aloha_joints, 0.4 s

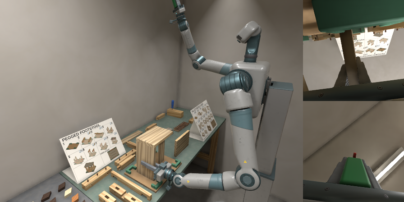R joints 91 17 -29 84 -56 -11 -54, 665 -147 1212, 28 25 93, -75 66 4, 42. L joints -24 13 11 92 -12 22 -152, 495 414 114, 100 1 1, -1 100 0, 18. Torso joints 929. Base. Camera -95 1143 823, 56 -77 -31, -80 -59 1
[-0.412, 0.231, 0.194, 1.608, -0.210, 0.383, -2.653, 0.14, 1.597, 0.292, -0.509, 1.463, -0.982, -0.196, -0.944, 0.33, 0.929, 0.000, 0.000, 0.000]

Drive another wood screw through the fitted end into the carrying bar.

[-0.416, 0.242, 0.185, 1.616, -0.203, 0.365, -2.635, 0.00, 1.529, 0.295, -0.384, 1.453, -0.978, -0.354, -0.939, 0.25, 0.929, 0.000, 0.000, 0.000]
